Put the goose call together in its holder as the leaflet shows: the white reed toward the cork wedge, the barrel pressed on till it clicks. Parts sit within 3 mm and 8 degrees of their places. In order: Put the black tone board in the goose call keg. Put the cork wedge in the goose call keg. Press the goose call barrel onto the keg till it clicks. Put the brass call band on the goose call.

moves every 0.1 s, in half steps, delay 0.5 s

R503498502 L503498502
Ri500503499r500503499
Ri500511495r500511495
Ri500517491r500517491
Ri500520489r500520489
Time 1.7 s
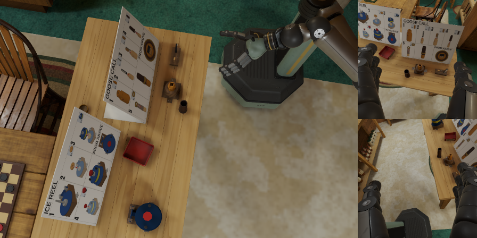C573 R575802496491550414402513518126t500425645i523574647m500574647r477574647e568804619 L549798405414551497499504600126t500576645i523426647m500426647r477426647e672794381

hold
Ri500513491r500513491
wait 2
Ri500504496r500504496
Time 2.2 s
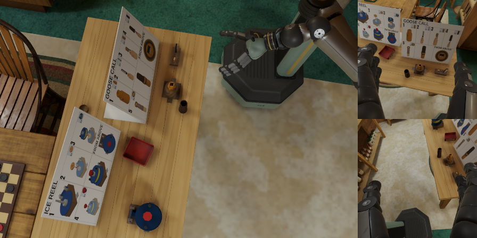C573 R575802496491550414402513518126t500425645i523585641m500574647r477585641e568804619 L549798404414551497499504600126t500576645i523426647m500426647r477426647e672794381

B499502500
Ri500504497r500504497 B498508500
B496515500
B494523500
Ri500501499r500501499 B492531500
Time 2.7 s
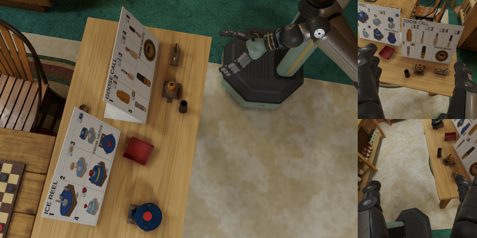C573 R575802496491550414402513518126t500424645i523599632m500574647r477599632e568804619 L549798405414551497499504600126t500576645i523426647m500426647r477426647e672794381

B491538500
B489543500
B487549500
B486554500
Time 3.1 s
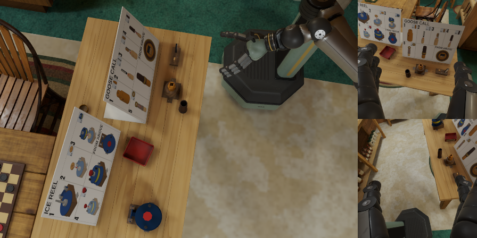C573 R576802494491550414403513518126t500424645i523601630m500574647r477601630e568804616 L550797402414551497499504600126t500576645i523426647m500426647r477426647e673794378

B486558500
B485561500
R501500498 B484563500
B483565500
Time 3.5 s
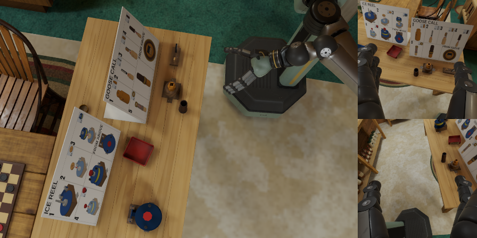C573 R579802477491550414402513518126t500424645i523603629m500574647r477603629e571804600 L553798386414551497499504600126t500576645i523426647m500426647r477426647e676794362

B483566500
B483565500
B484563500
B485560500
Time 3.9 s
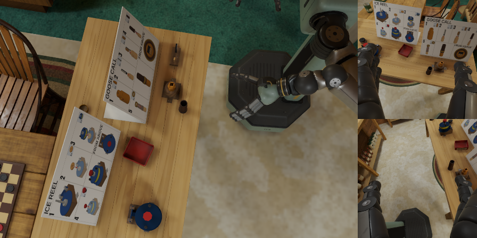C573 R584802452491550414402513518126t500424645i523602629m500574647r477602629e576804575 L558798360414551497499504600126t500576645i523426647m500426647r477426647e681794337

B486557500
B487552500
B488547500
B489542500
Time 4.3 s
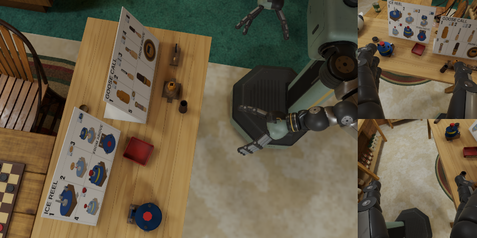C573 R589802423491550414402513518126t500424645i523602629m500574647r477602629e582804546 L564798331414551498499504600126t500576645i523426647m500426647r477426647e687794308

B491536500
B492529500
B494522500
B496514500
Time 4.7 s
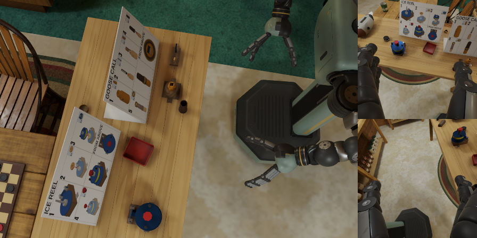C573 R594802397491550414402513518126t500424645i523602629m500574647r477602629e587805521 L568798306414551498499504600126t500576645i523426647m500426647r477426647e691794283

B499506500
hold
hold
hold
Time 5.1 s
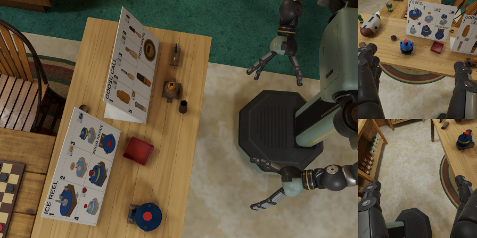C573 R597802381491550414402513518126t500424645i523602629m500574647r477602629e590805505 L571798289414551498499504600126t500576645i523426647m500426647r477426647e694794266

hold
hold
hold
hold
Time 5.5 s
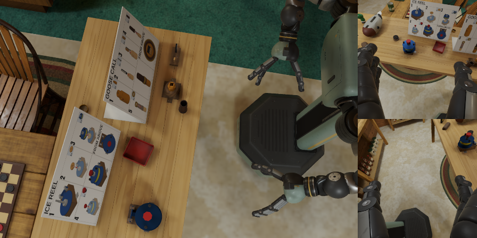C573 R598802377491550414402513518126t500424645i523602629m500574647r477602629e591805501 L572798286414551498499504600126t500576645i523426647m500426647r477426647e695794262

hold
hold
R491510506500504500500t500501500m500499500
R474524511500508497500t500504500m500496500
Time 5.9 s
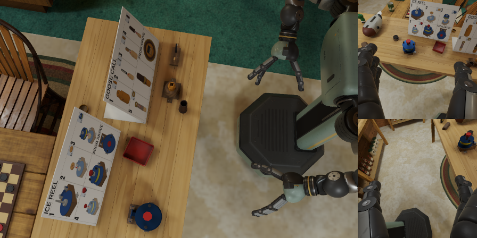C573 R598802377491550414402513518126t500424645i523602629m500574647r477602629e591804500 L572798286414551497499504600126t500576645i523426647m500426647r477426647e695794263

R454540518501514496500t500508500m500492500
R437552523502520494500t500510500m500490500
R428562528502524494500t500511500m500490500
R424568530502526494500t500509500m500490500
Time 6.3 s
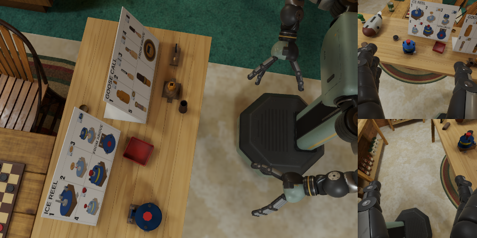C573 R598802378491550414402513518126t500424645i523602629m500574647r477602629e591804500 L572798286414551498499504600126t500576645i523426647m500426647r477426647e695794263

R423568534502528494500t500508499m500489499
R427568540504528495500t500506499m500489499
R428568545504530495500t500506500m500489500
R432566549505530496500t500506500m500490500
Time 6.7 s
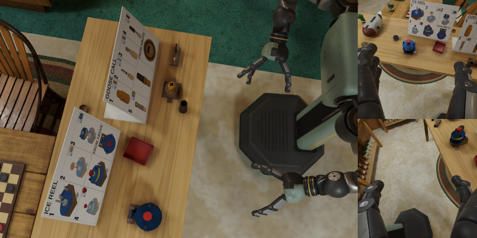C573 R588810380484551416405516528117t500432645i523602629m500566647r477602629e593811504 L572798286414551498499504600126t500576645i523426647m500426647r477426647e695794263

R435566556507530498500t500508500m500489500
R440562562507532500500t500509500m500488500
R445562569509534502500t500509500m500488500
R450560572510532503500t500509500m500488500
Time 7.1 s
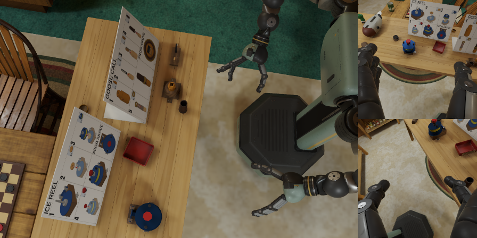C573 R570826388470554421414520546094t500441645i523602629m500553646r477602629e598820509 L572798286414551498499504600126t500576645i523426647m500426647r477426647e695794263

R453560578512534504500t500509500m500488500
R455558582513536503500t500509500m500494500
R458556578510536500500t500508500m500495500
R458560578511538499500t500509500m500496500
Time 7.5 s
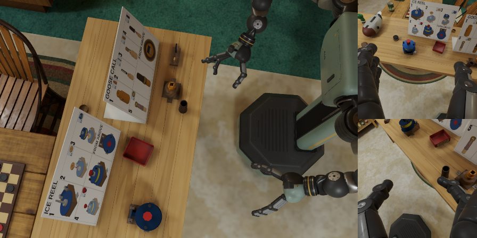C573 R555840399454558432427519566075t500448645i523602629m500541646r477602629e604826515 L572798286414551498499504600126t500576645i523426647m500426647r477426647e695794263

R460560575511538499500t500511500m500497500
R461560574510538497500t500512499
R461556571509538494500t500508498i500498501m500488497r500498501
R462556569508538493500t500501499i500500499m500499500r500500499
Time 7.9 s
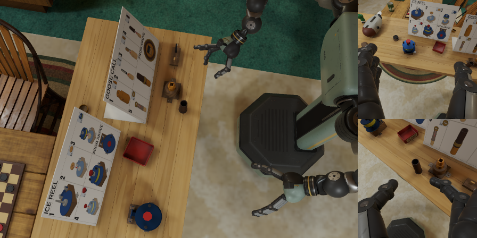C573 R543853416439562451445512583053t500457645i523602629m500528647r477602629e610830519 L572798286414551498499504600126t500576645i523426647m500426647r477426647e695794263

R466554564508536493500t500502500i500501499m500501500r500501499
R466556564508538493500t500502501
R468552558508536493500i500501500m500503501r500501500
R473546552508532493500
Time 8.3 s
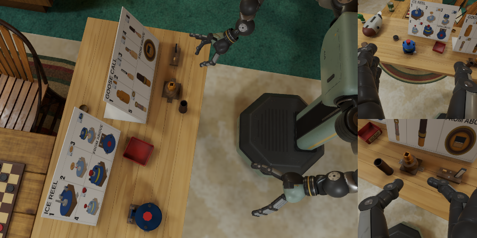C573 R534867433429566474471506595039t500468645i523602629m500525646r477602629e613833520 L572798286414551498499504600126t500576645i523426647m500426647r477426647e695794263

R481532538504522495500
R488520526502514497500t500501500
R495508514501508498500
hold
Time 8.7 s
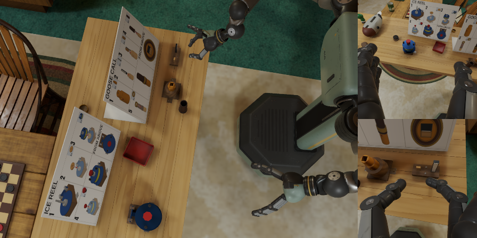C573 R525879448429570498499501600034t500472645i523603629m500523646r477603629e611835517 L572798286414551498499504600126t500576645i523426647m500426647r477426647e695794263

hold
hold
hold
hold
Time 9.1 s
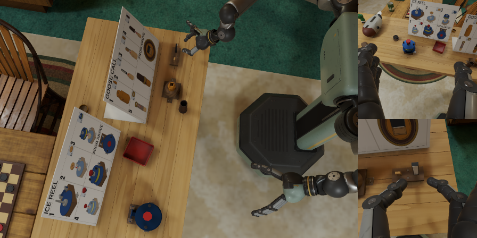C573 R520887456433573513516498599033t500473645i523603629m500524647r477603629e608837513 L572798286414551498499504600126t500576645i523426647m500426647r477426647e695794263

R504498501
hold
R503498502
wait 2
R490502500
R477506497
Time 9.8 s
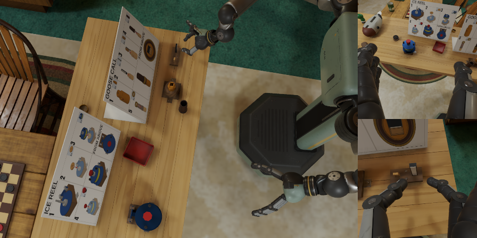C573 R520887457433573514517497598033t500474645i523603629m500524647r477603629e608837512 L572798286414551498499504600126t500576645i523426647m500426647r477426647e695794263

R468516498
R469524501
R475522506
R482514507
R494506505
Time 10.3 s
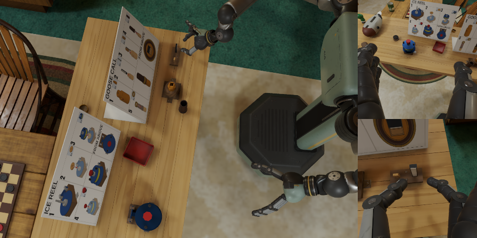C573 R518888457433573514517497598033t500474645i523603629m500524647r477603629e607837512 L572798286414551498499504600126t500576645i523426647m500426647r477426647e695794263

hold
hold
hold
Rt500502500m500498500
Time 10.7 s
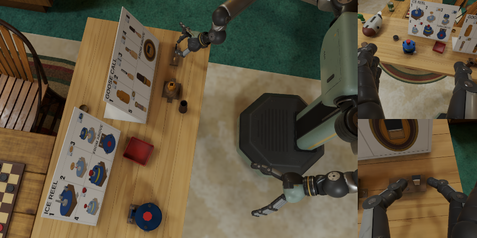C573 R511893457434573514518497598033t500474645i523603629m500524647r477603629e606837510 L572798286414551498499504600126t500576645i523426647m500426647r477426647e695794263

Rt500505500m500495500
Rt500505500m500495500
Rt500505500m500495500
Rt500505500m500495500
Rt500505500m500495500
Rt500505500m500495500
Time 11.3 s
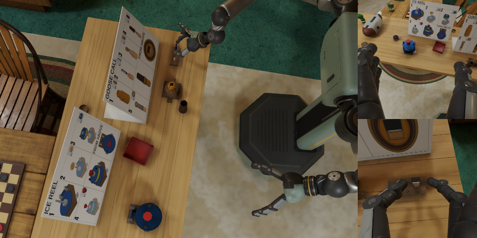C573 R511893457433573514517497598033t500474645i523603629m500524647r477603629e606837510 L572798286414551498499504600126t500576645i523426647m500426647r477426647e695794263

Rt500505500m500495500
Rt500505500m500495500
Rt500505500m500494500
Rt500503499m500495498
